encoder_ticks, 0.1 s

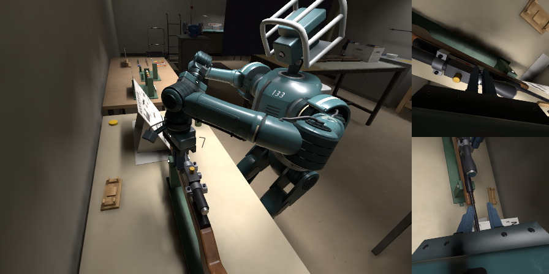R joints 87 46 -62 125 -103 73 -20, 448 -64 297, 51 51 -69, 81 -2 59, 30. L joints 108 35 -97 81 -76 96 59, 523 187 236, 0 0 -100, 23 -97 0, 9. Torso joints 332. Base. Camera 622 625 629, -31 -77 -55, -94 33 7
3033,2574,1342,3471,875,2881,1822,30,3278,2444,949,2972,1186,3139,2724,9,332,0,0,2048

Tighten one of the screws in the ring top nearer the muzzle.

3033,2574,1342,3471,875,2882,1823,30,3272,2444,959,2973,1180,3144,2657,0,332,0,0,2048
